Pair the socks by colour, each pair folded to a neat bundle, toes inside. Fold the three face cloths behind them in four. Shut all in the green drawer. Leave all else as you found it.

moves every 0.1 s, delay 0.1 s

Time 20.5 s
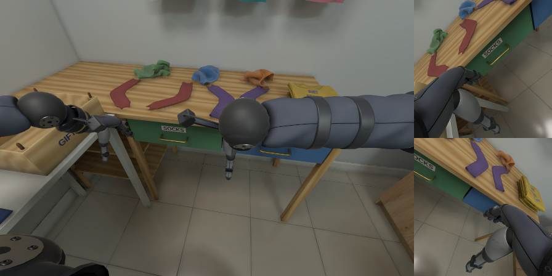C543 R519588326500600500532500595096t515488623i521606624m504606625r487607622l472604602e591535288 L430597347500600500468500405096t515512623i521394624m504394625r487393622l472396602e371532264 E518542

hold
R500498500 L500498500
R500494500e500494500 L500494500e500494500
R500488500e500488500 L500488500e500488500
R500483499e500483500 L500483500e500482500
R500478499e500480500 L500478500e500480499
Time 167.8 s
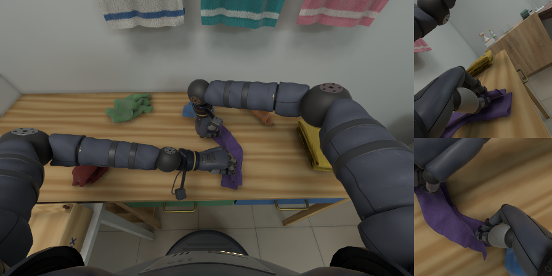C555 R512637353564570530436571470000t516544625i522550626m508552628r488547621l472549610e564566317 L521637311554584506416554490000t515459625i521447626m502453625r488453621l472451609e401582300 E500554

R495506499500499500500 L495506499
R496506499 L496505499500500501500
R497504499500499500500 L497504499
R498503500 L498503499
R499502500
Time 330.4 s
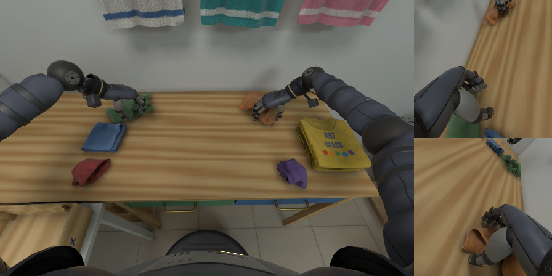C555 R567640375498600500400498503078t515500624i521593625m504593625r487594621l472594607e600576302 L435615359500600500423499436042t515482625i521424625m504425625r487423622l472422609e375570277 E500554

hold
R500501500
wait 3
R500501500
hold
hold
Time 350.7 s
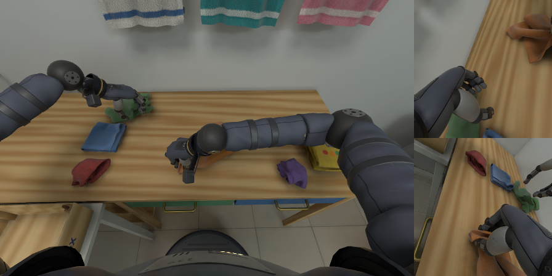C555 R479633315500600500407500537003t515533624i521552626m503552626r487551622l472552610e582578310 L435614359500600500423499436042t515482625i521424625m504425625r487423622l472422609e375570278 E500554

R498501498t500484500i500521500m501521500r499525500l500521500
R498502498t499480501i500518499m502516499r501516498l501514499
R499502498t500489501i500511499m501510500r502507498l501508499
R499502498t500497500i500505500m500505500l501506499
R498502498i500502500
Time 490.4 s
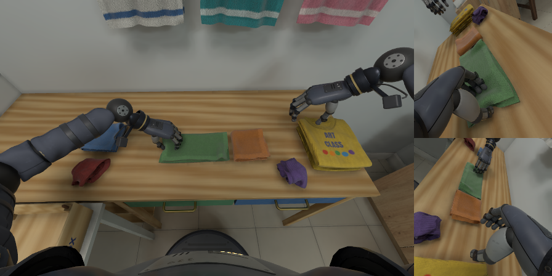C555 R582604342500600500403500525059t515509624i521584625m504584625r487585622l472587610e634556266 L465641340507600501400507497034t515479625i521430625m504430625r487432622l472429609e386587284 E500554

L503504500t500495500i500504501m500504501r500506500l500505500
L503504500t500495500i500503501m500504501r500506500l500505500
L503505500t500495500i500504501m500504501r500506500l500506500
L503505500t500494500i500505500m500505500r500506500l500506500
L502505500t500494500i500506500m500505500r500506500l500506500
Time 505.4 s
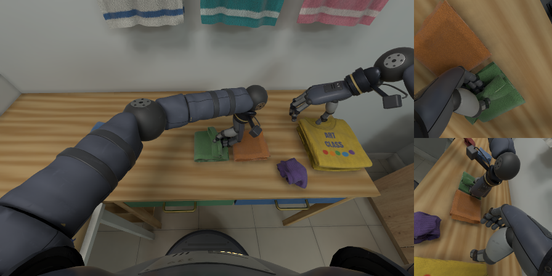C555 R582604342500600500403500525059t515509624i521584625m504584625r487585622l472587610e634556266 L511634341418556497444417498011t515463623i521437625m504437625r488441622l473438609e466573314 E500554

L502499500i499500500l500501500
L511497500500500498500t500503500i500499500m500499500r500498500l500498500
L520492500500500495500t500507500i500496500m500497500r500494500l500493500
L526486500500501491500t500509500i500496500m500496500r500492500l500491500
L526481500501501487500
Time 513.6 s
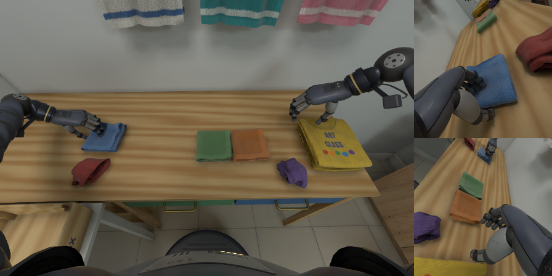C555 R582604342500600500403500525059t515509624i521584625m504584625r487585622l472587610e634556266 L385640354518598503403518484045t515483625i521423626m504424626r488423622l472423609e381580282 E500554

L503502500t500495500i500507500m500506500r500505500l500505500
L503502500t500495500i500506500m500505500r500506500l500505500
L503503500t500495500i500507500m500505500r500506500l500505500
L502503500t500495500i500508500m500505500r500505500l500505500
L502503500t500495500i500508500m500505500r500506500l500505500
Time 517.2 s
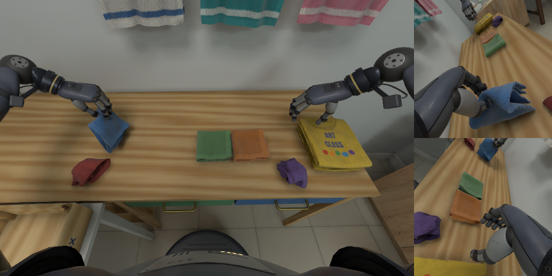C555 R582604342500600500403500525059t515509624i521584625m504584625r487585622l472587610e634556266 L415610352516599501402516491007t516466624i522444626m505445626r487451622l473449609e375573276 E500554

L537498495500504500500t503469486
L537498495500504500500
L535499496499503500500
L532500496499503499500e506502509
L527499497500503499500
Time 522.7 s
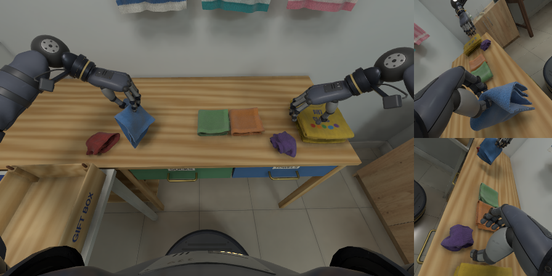C555 R582604342500600500403500525059t515509624i521584625m504584625r487585622l472587610e634556266 L440599351517599500401517499007t517466624i523444625m505445626r487451622l472450609e379573284 E500554

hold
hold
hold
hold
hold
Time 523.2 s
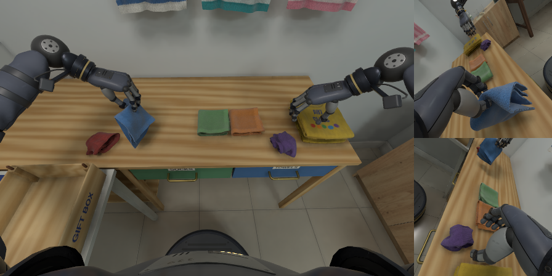C555 R582604342500600500403500525059t515509624i521584625m504584625r487585622l472587610e634556266 L440599351517599500401517499007t517466624i523444625m505445626r487451622l472450609e379573284 E500554

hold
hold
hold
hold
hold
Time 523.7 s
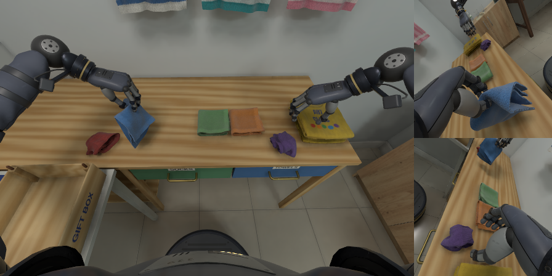C555 R582604342500600500403500525059t515509624i521584625m504584625r487585622l472587610e634556266 L440599351517599500401517499007t517466624i523444625m505445626r487451622l472450609e379573284 E500554

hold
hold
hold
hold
R492502495501503502500t500507500i500493500m500493500r500493500l500494500
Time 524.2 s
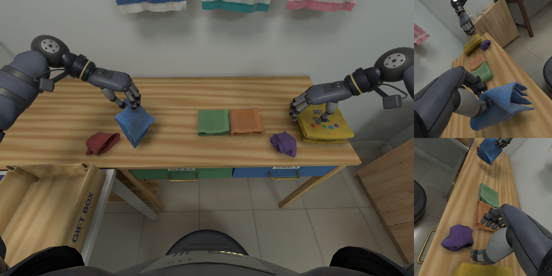C555 R582604342500600500403500525059t515509624i521584625m504584625r487585622l472587610e634556266 L440599351517599500401517499007t517466624i523444625m505445626r487451622l472450609e379573284 E500554

R483505490502507504500t500513500i500488500m500488500r500488500l500489500
R474508484503510505500t500512500i500488500m500488500r500488500l500490499
R467510480504513506500t500511500i500490500m500490500r500489500l500490499
R464511478504514507500t500505499i500497500m500499500r500494500
R464511479504514508500t500501500i500498500m500498500l500497500
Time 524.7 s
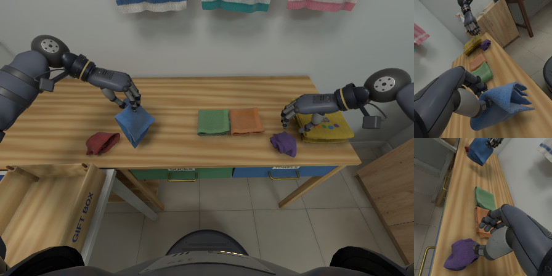C555 R568609334491599507410489543029t515525624i521569625m504570625r487569622l472571609e637557257 L440599351517599500401517499007t517466624i523444625m505445626r487451622l472450609e380573284 E500554

R465510479505514508500t500503499i500498500m500498500l500498500
R465511479504514508500t501513497i500492498m500495499
R467510480504513507500t500503500i500498500m500499500
R470509483504511507500t501508498i500496499m500498499
R472509485504510506500t499494502i500503501m500501501
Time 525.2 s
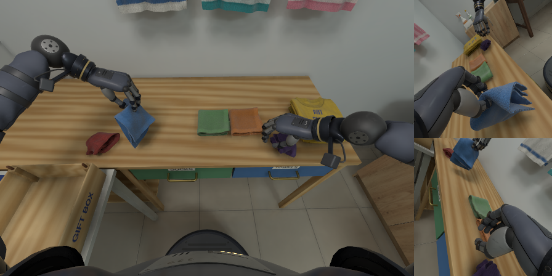C555 R550614324481597518425474561019t515532623i521565625m504567625r487568622l472570609e638558252 L440599351517599500401517499007t517466624i523444625m505445626r487451622l472450609e380573284 E500554

R472512486503509505500
R472512487504509504500e494528508
R470514487505510504500e491537510
R466519487506511504500
R462521487507512504500
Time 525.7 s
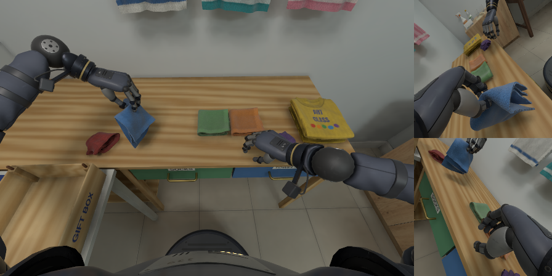C555 R533621317478593529439464571025t515527625i521567625m504568626r487568622l472570609e634574258 L440599351517599500401517499007t517466624i523444625m505445626r487451622l472450609e379573284 E500554

R461522487507512504500
R461522486508512504500
R461522486508512504500
R460522485507511504500e452560490
R460523486507511503500e450553487
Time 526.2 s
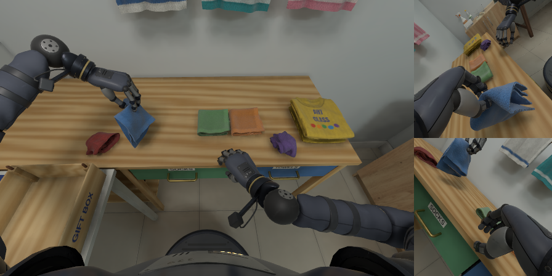C555 R512633311479587545459451577025t515527625i521567625m504568626r487568622l472570609e613608258 L440599351517599500401517499007t517466624i523444625m505445626r487451622l472450609e379573284 E500554

R460523486507511503500e448547482
R460523485507511503500e447540479
R460524486508511503500e447533479
R461526489507511503500e448526482
R464529495506510503500
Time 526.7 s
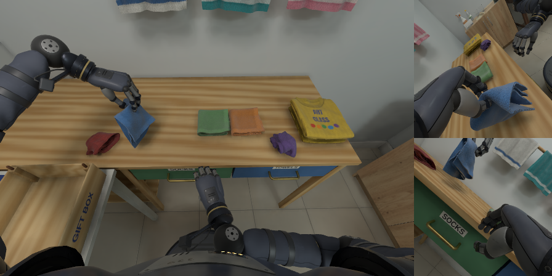C555 R491646304485579559478439576025t515527625i521567625m504568626r487568622l472570609e585628248 L440599351517599500401517499007t517466624i523444625m505445626r487451622l472450609e380573284 E500554

R468533504505508502500
R474534510504506502500
R480533514502504501500
R485528514501503500500
R489521512501502500500e482501508
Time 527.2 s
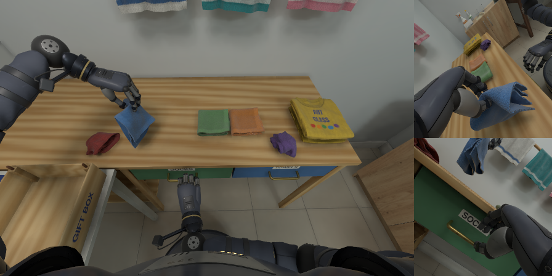C555 R478663310490575566488434574025t515527625i521567625m504568626r487568622l472570609e566633247 L440599351517599500401517499007t517466624i523444625m505445626r487451622l472450609e380573284 E500554

R493514507
R497506503500501500500
hold
hold
hold
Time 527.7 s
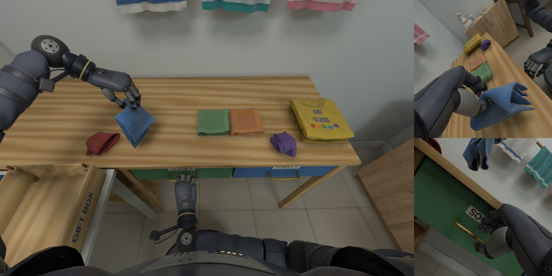C555 R476666312491574566489433574025t515527625i521567625m504568626r487568622l472570609e563633249 L440599351517599500401517499007t517466624i523444625m505445626r487451622l472450609e380573284 E500554

hold
hold
hold
hold
hold
R500501501
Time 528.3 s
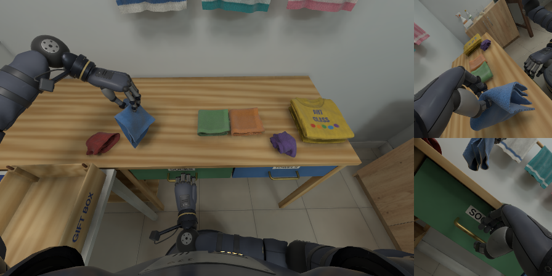C555 R476666312491574566489433574025t515527625i521567625m504568626r487568622l472570609e563633249 L440599351517599500401517499007t517466624i523444625m505445626r487451622l472450609e380573284 E500554

R498502503
R497503504
R498503504500499501500
R499503504
R500504504500500500500
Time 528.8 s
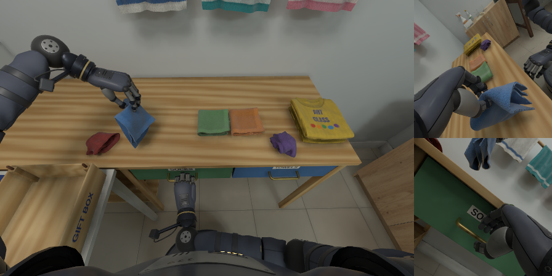C555 R476667313490574566489433573025t515527625i521567625m504568626r487568622l472570609e562633250 L440599351517599500401517499007t517466624i523444625m505445626r487451622l472450609e380573284 E500554

R499504504
R499504504
R499504504
R500504504
R500504504
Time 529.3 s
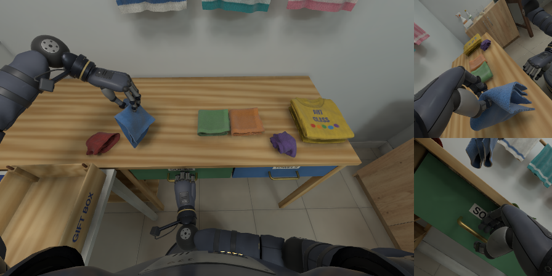C555 R475670315490574566489433574025t515527625i521567625m504568626r487568622l472570609e561633251 L440599351517599500401517499007t517466624i523444625m505445626r487451622l472450609e380573284 E500554

R499504504
R499504503
R500502502
R500501501
hold
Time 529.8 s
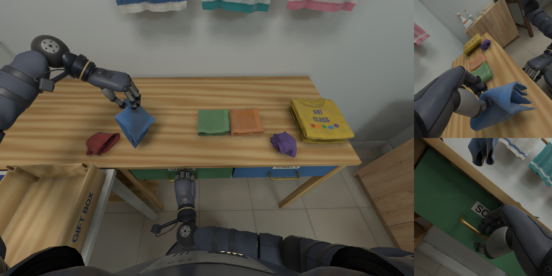C555 R475672317490574566489433574025t515527625i521567625m504568626r487568622l472570609e560633251 L440599351517599500401517499007t517466624i523444625m505445626r487451622l472450609e380573284 E500554

hold
hold
hold
Rt500506500i500496500m500495500r500495500l500496500
Ri500495500m500494500l500495500
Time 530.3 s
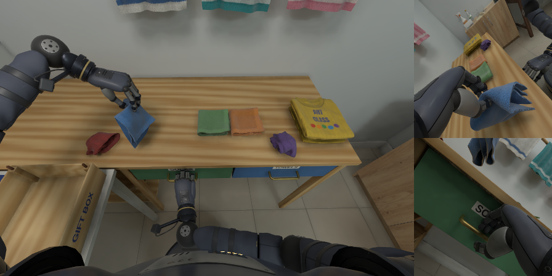C555 R475672317490574566489433574023t515528625i521566625m504567626r487567622l472569609e560633251 L440599351517599500401517499007t517466624i523444625m505445626r487451622l472450609e380573284 E500554

Rt500506500i500495500m500494500r500494500l500495500
Rt500506500i500495500m500494500r500494500l500496500
Rt500505500i500495500m500494500r500494500l500496500
Rt500505500i500495500m500494500r500494500l500496500
Rt500505500i500495500m500494500r500494500l500496500
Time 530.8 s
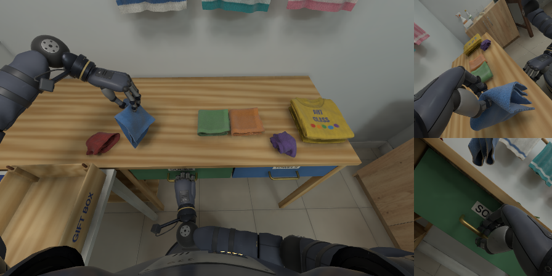C555 R475672317490574566489433574006t515537625i521559626m504557626r487557622l472561609e560633251 L440599351517599500401517499007t517466624i523444625m505445626r487451622l472450609e380573284 E500554

Rt500503499i500498499m500496499r500494500l500495500
Rt501512495i500494497m501497497r500496499l500493500
Rt503523490i499488495m501495496r501495498
Rt504529486i499484494m501492496r501494497
Rt503527487
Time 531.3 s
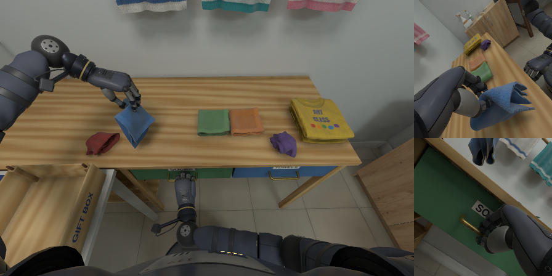C555 R475672317490575566489433574000t516541624i521556625m504554625r487554622l472553609e560633251 L440599351517599500401517499007t517466624i523444625m505445626r487451622l472450609e380573284 E500554

Ri499485494l501499500
Rm500494497
Rt502525488l501498500
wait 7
R500497497
R499497495
R499496493
R499496492500500501500
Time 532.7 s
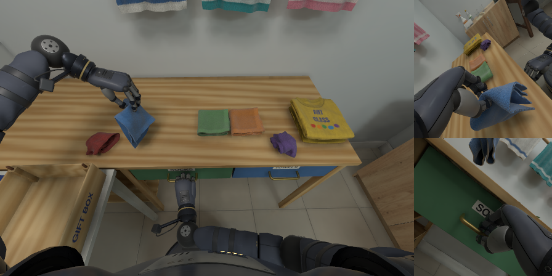C555 R475672316491575566489433574000t516541623i522556625m504553625r487553622l472553610e560633251 L440599351517599500401517499007t517466624i523444625m505445626r487451622l472450609e380573283 E500554

R499496491
R499496491m500495497r501494497
R499495492500500501500
R499495492
R499495492
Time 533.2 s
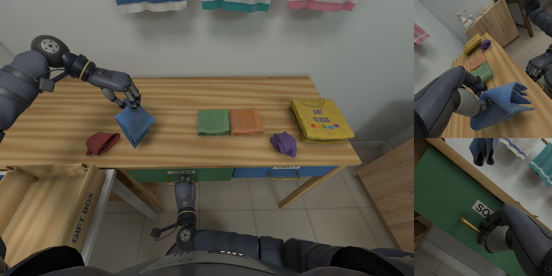C555 R475672313490575565489434574000t516541624i522556625m504553625r487553622l472553609e560633249 L440599351517599500401517499007t517466624i523444625m505445626r487451622l472450609e380573283 E500554

R499495491500500501500
R499495491
R499494492
R499494492t501525489r502494497l500498499
hold
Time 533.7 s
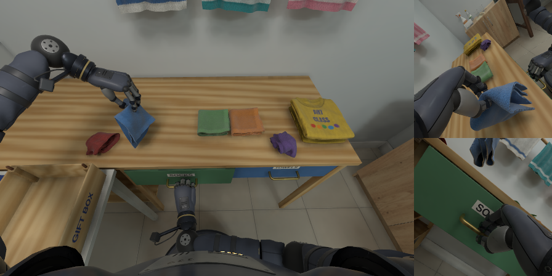C555 R475672310490575565489434575000t516540624i522556625m504553625r487553622l472553609e561633247 L440599351517599500401517499007t517466624i523444625m505445626r487451622l472450609e380573283 E500554

R498494495
hold
hold
R499495493499500501500
R499494487
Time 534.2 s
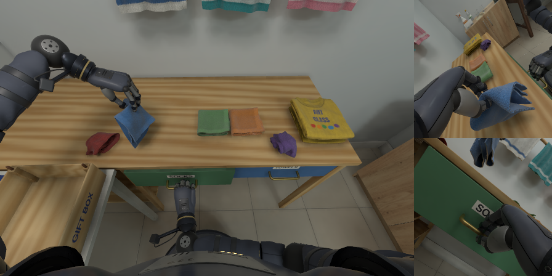C555 R475672309490575565489434575000t515540624i522555625m504553625r488553622l472552609e561633246 L440599351517599500401517499007t517466624i523444625m505445626r487451622l472450609e380573283 E500554

R499494481499500500500e501501493
R499494478498500500500t502526488m501496498r500495498l501499499e501501492
R499494477498500500500
R498495476498500500500
R498495476498500500500
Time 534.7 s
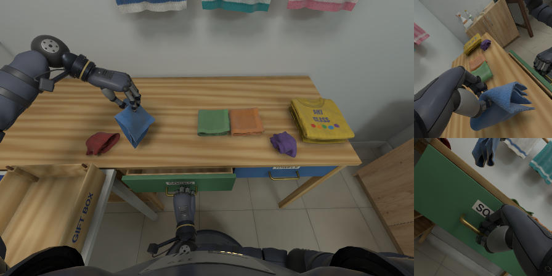C555 R475672300491578562488438577000t515540624i522555625m505553625r487553622l473552608e562634242 L440599351517599500401517499007t517466624i523444625m505445626r487451622l472450609e380573283 E500554

R498494475497500500500r501494497
R498494476497500500500
R498495476498500500500
R498495476498500501500
R498495475497500501500
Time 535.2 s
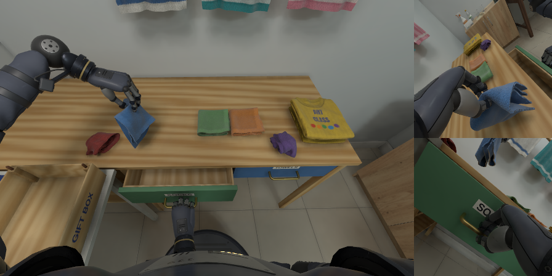C555 R475672289492581558488442580000t515540624i522555625m505553625r487553622l473552608e563634235 L440599351517599500401517499007t517466624i523444625m505445626r487451622l472450609e380573283 E500554

R498495476497500500500e500500490
R498495476497500500500
R498495476498500500500
R498495476498500500500
R498495476497500500500
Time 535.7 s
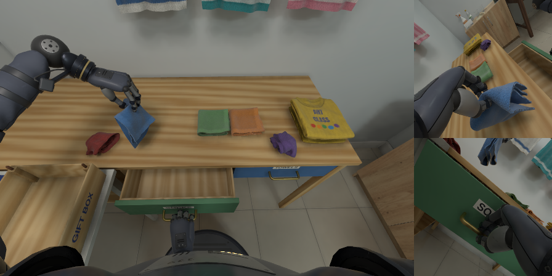C555 R475672278492584553488446583000t515540624i522555625m505553625r487553622l473552608e563634229 L440599351517599500401517499007t517466624i523444625m505445626r487451622l472450609e380573283 E500554

R498495476497500500500
R498495475497500500500
R498495476497499500500
R498495477
R498495480498500500500
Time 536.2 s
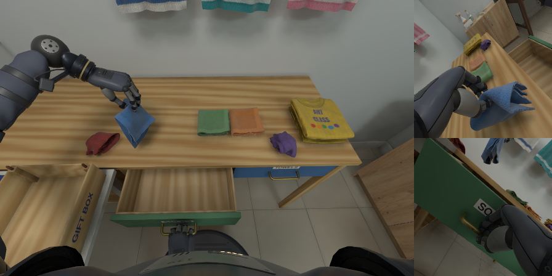C555 R475672266493587548487451586000t515540624i522555625m505553625r487553622l473552608e563633223 L440599351517599500401517499007t517466624i523444625m505445626r487451622l472450609e380573284 E500554

R497495484e498499494
R497495488499500501500
R498495492
Rt502525488r502493497
hold
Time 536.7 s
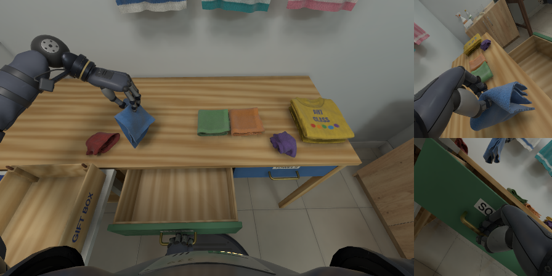C555 R475672261493588547487453587000t515540624i522555625m505553625r487553622l473552608e563633221 L440599351517599500401517499007t517466624i523444625m505445626r487451622l472450609e379573284 E500554

hold
hold
hold
hold
hold
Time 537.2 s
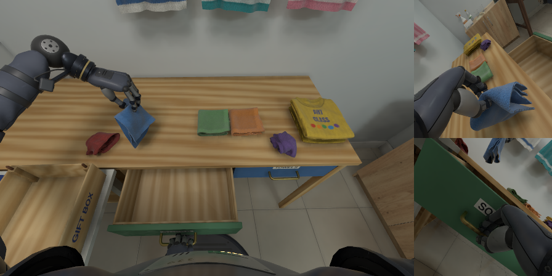C555 R476672261493588547487453587000t515540624i522555625m505553625r488553622l473552608e563633221 L440599351517599500401517499007t517466624i523444625m505445626r487451622l472450609e380573284 E500554

hold
R497495497499500500500t502520491i498489495m500497499r500495497
R497494497498500500500t500508497i499496498m500499499r500498499
R497494497497499500500t500499500i501501500m500501500r500501500l500501500
R498495497497499500500t500499500i501502500m500502500r500502500l500502500
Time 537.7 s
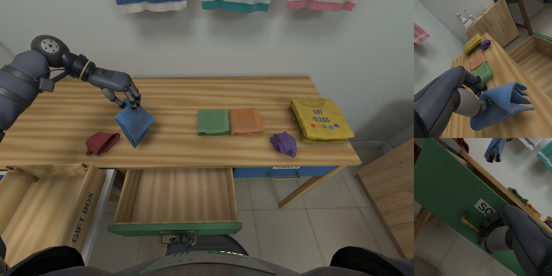C555 R475672261493589544486455588002t515538624i521556625m504554625r488554622l473552608e563633221 L440599351517599500401517499007t517466624i523444625m505445626r487451622l472450609e380573284 E500554

Rt501498500i501503500m500503500r500503500l500504500
Rt501498499i500503499m500503499r500504500l500505500
Rt500489500i500510500m500511500r500510500l499512501
Rt500488500i499512500m500513500r500508499
Rt500492500i499507500m500509500r500508499l500509501
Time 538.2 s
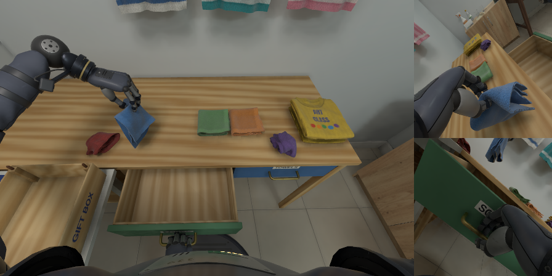C555 R475671260493590543486456589023t515528624i522568625m504564625r488564622l472563609e563633221 L440599351517599500401517499007t517466624i523444625m505445626r487451622l472450609e380573284 E500554

Ri499501500m500506500r500505500l500507500
Ri500498500
R500499502m499504500l500503500
Rm499504500
hold
R501498502m499504501
